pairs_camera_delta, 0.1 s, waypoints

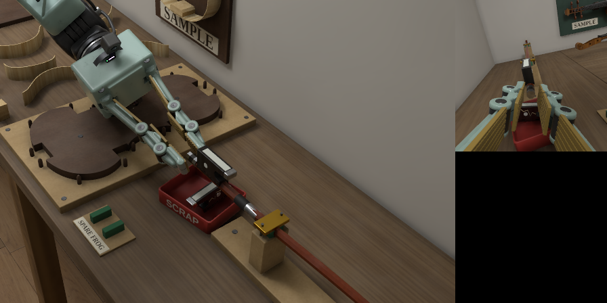R -64 0 905, 60 65 -46, -79 57 -23, 24. Camera 657, 5 -77 -64

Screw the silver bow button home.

position x=+0 y=+0 z=+1 rotation rx=-11.9 ry=-13.1 rz=+9.4 grip=-1
